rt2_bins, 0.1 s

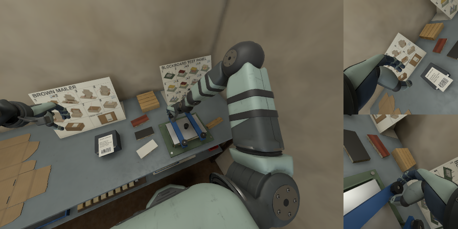R 526 -198 103, 0 0 -100, 96 29 0, 42, tips 12 12 104, 20 67 105, 5 67 105, -8 34 55. L 484 243 349, 1 0 -100, -99 17 -1, 36, tips 12 -15 104, 20 -63 105, 6 -63 105, -8 -34 55. Base. Head -23 53. Camera 123 -29 694, 56 -24 -80, -39 -92 0

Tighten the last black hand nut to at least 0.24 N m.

0 128 128 128 128 128 169 121 128 128 128 128 128 128 128 128 128 128 128 128 128 128 128 128 128 128 143 128 128 128 128 128 128 128 128 128 128 128 128 128 128 128 128 128
